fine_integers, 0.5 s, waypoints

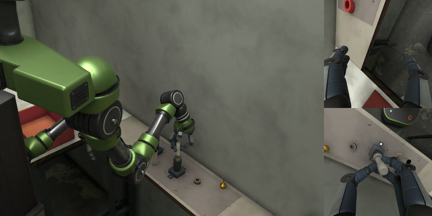R 581 -262 988, -12 5 -99, -31 95 9, 0, tips 0 -8 141, 12 15 147, -12 -4 142. L 501 110 904, 52 -13 -84, -85 -4 -52, 126, tips 0 75 145, 12 -74 147, -12 -74 147. Base. Camera -566 -773 2027, 74 39 -55, 49 -87 4
58094,-26186,98838,4808,-29955,-1098,0,0,-833,14135,1152,1523,14743,-1151,-361,14162,50090,10969,90380,-19555,19539,-6962,12610,0,7518,14543,1152,-7409,14653,-1152,-7409,14653,0,0,0

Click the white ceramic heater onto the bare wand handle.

58138,-26148,100310,4802,-29977,-1089,0,0,468,13534,1151,-787,13748,-1151,-772,13857,50109,10972,90344,-19560,19545,-6954,12610,0,7519,14543,1152,-7410,14652,-1151,-7410,14652,-2,-2,-1
